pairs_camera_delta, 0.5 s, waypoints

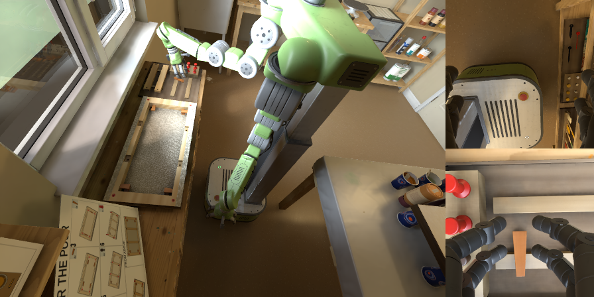R -244 -458 1237, 19 56 80, -4 82 -57, 27, tips 18 -21 147, 18 21 147, -18 21 146, -18 -23 147. L -9 358 1055, -14 56 82, -98 -21 -2, 126, tips 18 74 147, 18 -74 147, -18 -74 147, -18 74 147. Base. Camera 1636, 14 -56 -82

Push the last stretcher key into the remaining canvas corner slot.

R: position x=+13 y=-6 z=-10 rotation rx=-0.1 ry=+2.2 rz=-1.6 grip=+1 thumb thumb_x=+0 thumb_y=+0 thumb_z=+0 index index_x=+0 index_y=+0 index_z=+0 middle middle_x=+0 middle_y=+0 middle_z=+0 ring ring_x=+0 ring_y=+1 ring_z=+0 | L: position x=+0 y=+0 z=+0 rotation rx=+0.1 ry=+0.0 rz=+0.0 | base forward=+0 left=+0 turn_left=+0.0
